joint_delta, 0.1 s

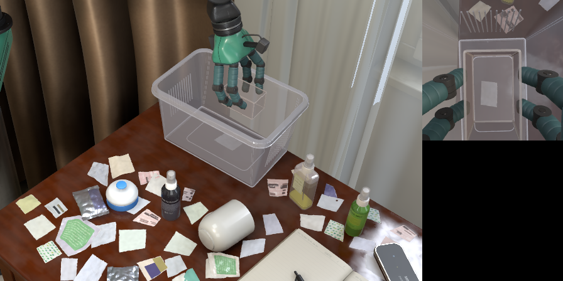R joints -87 57 59 -16 50 137, 149 697 171, 23 26 -94, 75 -66 0, 45, tips 18 -30 147, 18 31 146, -18 31 146, -18 -31 146. Torso joints 782. Camera 1154 497 1014, -71 10 -69, 9 99 5

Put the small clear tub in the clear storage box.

R510566456499475491485t500509498i500487497m500487497r500513497
